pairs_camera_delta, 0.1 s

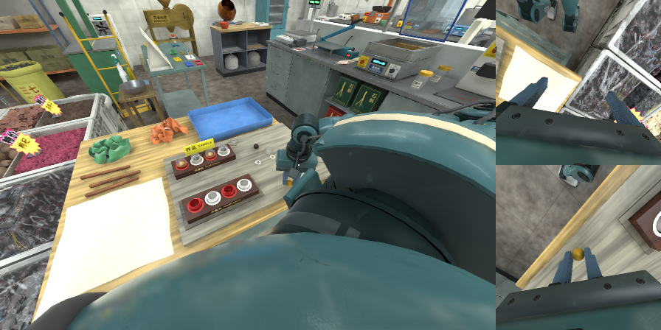R 142 55 559, 1 69 73, -99 -8 8, 23. L -392 214 156, 0 68 73, -68 54 -50, 110. Base. Head -47 47. Camera 505, 0 -68 -73

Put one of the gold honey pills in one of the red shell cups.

R: position x=-33 y=-10 z=-24 rotation rx=+0.0 ry=+0.1 rz=+0.0 grip=-1 | L: position x=+0 y=+0 z=+0
